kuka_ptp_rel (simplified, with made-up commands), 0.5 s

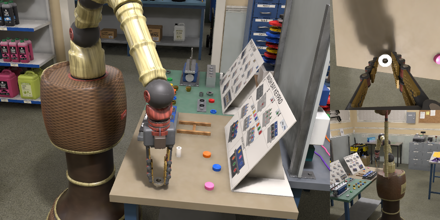R joints 46 38 28 68 0 45 24, 513 -495 865, 0 0 -100, 94 34 0, 34. Torso joints 243. Base. Camera 736 -1305 1498, -22 87 -43, 97 26 2

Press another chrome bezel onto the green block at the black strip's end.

PTP_REL {A1 -3.24, A2 -12.85, A3 3.49, A4 12.19, A5 0.42, A6 -2.48, A7 -8.92}
GRIP(0.0)
